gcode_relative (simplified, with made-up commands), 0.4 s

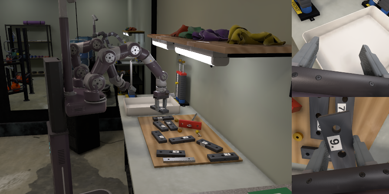R 506 -169 138, -1 0 -100, -99 -14 1, 50. L 443 243 189, 71 48 -51, 55 -84 -3, 84. Base. Camera -273 -1617 662, 40 88 -26, 91 -42 0

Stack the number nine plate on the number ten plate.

T1 G91 G1 X-21.9 Y71.6 Z25.3 A0.0 B-0.5 C44.3 S39.4
T2 G91 G1 X-29.8 Y-114.4 Z19.2 A-0.6 B0.0 C-15.3 S83.8
